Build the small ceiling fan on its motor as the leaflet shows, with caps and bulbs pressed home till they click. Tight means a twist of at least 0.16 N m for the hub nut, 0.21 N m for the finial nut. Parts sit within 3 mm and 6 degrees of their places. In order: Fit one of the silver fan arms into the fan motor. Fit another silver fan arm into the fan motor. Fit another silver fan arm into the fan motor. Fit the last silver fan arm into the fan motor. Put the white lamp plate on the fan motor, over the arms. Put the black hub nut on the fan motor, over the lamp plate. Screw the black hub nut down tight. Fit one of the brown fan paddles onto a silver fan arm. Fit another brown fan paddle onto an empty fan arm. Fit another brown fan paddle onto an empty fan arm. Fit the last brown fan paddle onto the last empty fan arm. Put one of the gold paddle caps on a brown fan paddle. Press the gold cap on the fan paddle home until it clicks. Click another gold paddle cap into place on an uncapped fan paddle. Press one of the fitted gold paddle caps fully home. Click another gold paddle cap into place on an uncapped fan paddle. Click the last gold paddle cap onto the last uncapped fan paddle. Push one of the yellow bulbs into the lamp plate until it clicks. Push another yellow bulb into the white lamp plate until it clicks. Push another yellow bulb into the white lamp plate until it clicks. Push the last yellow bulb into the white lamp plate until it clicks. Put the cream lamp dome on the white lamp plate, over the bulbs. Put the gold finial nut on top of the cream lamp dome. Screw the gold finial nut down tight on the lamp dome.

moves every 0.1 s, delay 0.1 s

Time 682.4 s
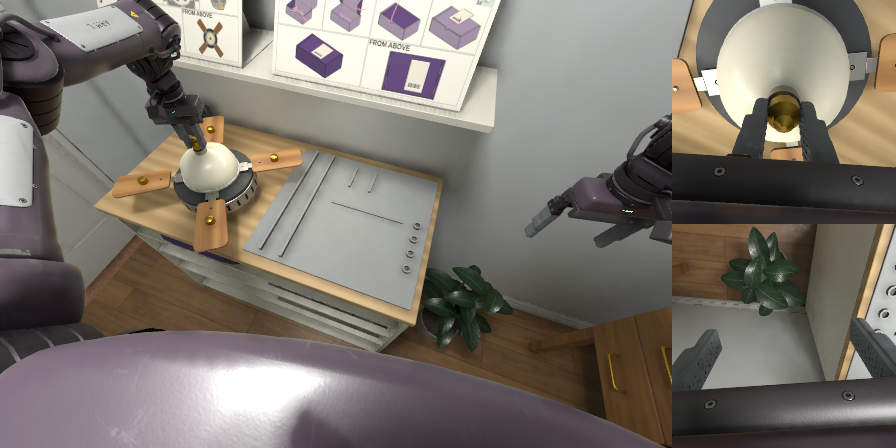C557 R601601307500600500402500518110e620516236 L403614384500600500400500504026e412530310 E510557

L501502498500551500500e503504502
L501502498500551500500
L501502498500551500500e504505503
L501502498500551500500
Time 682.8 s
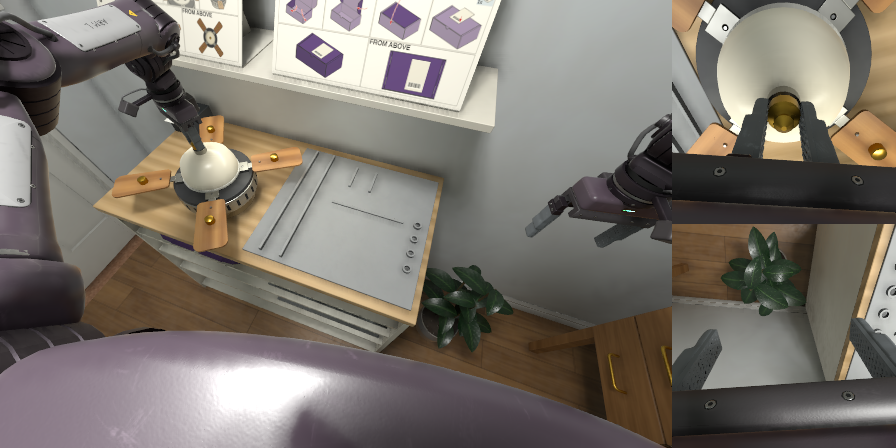C557 R601601306500600500402500518110e620516236 L403614384500600500424500566026e411530310 E510557

L501502498500551500500e505503503
L502502498500551500500
L502502497500551500500e504505503
L502502497500552500500
